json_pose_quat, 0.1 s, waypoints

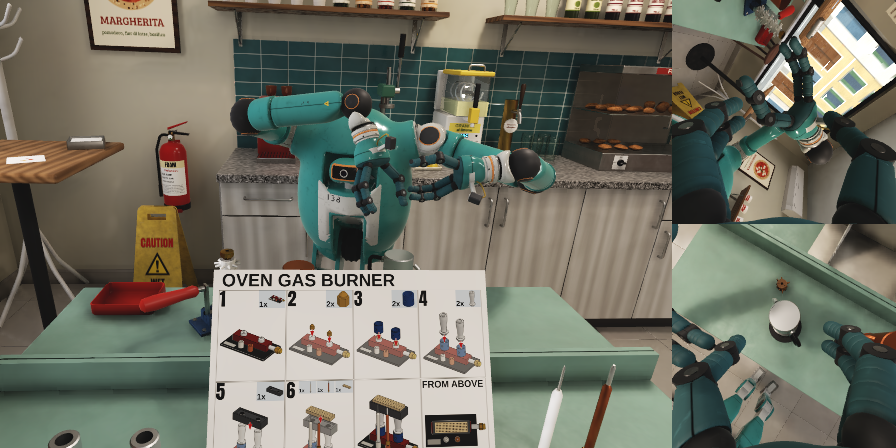R 508 126 271, 34 37 -87, 73 -68 0, 86, tips 0 -53 146, 12 51 147, -12 51 147. L 475 187 325, 12 -98 -17, 62 -6 78, 89, tips 0 54 145, 12 -53 147, -12 -53 147. Base. Camera 1465 152 570, -93 -13 -35, -15 99 4
{"right": {"position": [0.508, 0.126, 0.271], "rotation": [0.104, -0.885, -0.386, -0.238], "gripper": 0.086, "thumb": [0.000, -0.053, 0.146], "index": [0.012, 0.051, 0.147], "middle": [-0.012, 0.051, 0.147]}, "left": {"position": [0.475, 0.187, 0.325], "rotation": [0.621, 0.709, 0.290, -0.168], "gripper": 0.089, "thumb": [0.000, 0.054, 0.145], "index": [0.012, -0.053, 0.147], "middle": [-0.012, -0.053, 0.147]}, "base": [0.000, 0.000, 0.000]}

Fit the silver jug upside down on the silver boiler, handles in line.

{"done": true}
